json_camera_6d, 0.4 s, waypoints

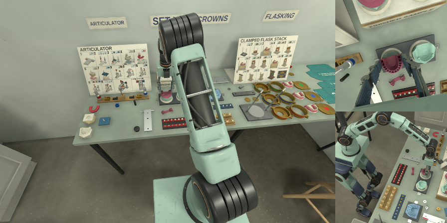R -10 -141 862, 0 61 79, 99 -9 7, 62. Base. Camera 674, 0 -61 -79
{"arm": {"position": [-0.010, -0.141, 0.862], "rotation": [-0.114, -0.786, 0.608, 0.994, -0.088, 0.072], "gripper": 0.062}, "base": [0.000, 0.000, 0.000]}

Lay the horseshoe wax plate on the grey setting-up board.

{"arm": {"position": [-0.010, -0.132, 0.874], "rotation": [-0.113, -0.786, 0.608, 0.994, -0.087, 0.072], "gripper": 0.059}, "base": [0.000, 0.000, 0.000]}
